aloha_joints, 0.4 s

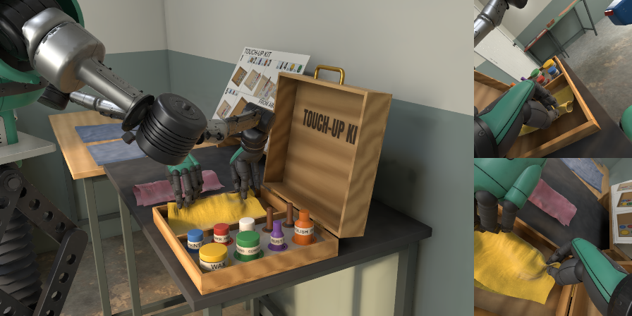R joints 27 49 -36 83 75 -67 -53, 459 -292 54, -8 -17 -98, 42 89 -19, 0, tips 16 43 123, 22 55 127, 8 53 126, -13 47 122, -27 49 109. L joints 53 1 -86 68 -83 49 115, 315 -214 60, -8 -19 -98, 38 90 -20, 0, tips 15 -41 123, 21 -54 125, 3 -53 125, -13 -48 122, -27 -50 109. Torso joints 386. Base. Camera -354 -1016 509, 70 64 -31, 67 -75 -3
[0.919, 0.021, -1.493, 1.179, -1.450, 0.861, 2.005, 0.00, 0.015, -0.041, 0.123, 0.021, -0.054, 0.125, 0.003, -0.053, 0.125, -0.013, -0.048, 0.122, -0.027, -0.050, 0.109, 0.475, 0.854, -0.625, 1.453, 1.304, -1.171, -0.922, 0.00, 0.016, 0.043, 0.123, 0.022, 0.055, 0.127, 0.008, 0.053, 0.126, -0.013, 0.047, 0.122, -0.027, 0.049, 0.109, 0.386, 0.000, 0.000, 0.000]

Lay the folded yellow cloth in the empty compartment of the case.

[0.901, 0.016, -1.492, 1.144, -1.441, 0.858, 1.964, 0.00, 0.020, -0.074, 0.104, 0.019, -0.033, 0.115, 0.005, -0.042, 0.120, -0.013, -0.048, 0.122, -0.027, -0.050, 0.109, 0.481, 0.827, -0.637, 1.425, 1.288, -1.158, -0.929, 0.00, 0.020, 0.076, 0.104, 0.019, 0.031, 0.115, 0.005, 0.040, 0.119, -0.013, 0.048, 0.122, -0.027, 0.050, 0.109, 0.386, 0.000, 0.000, 0.000]
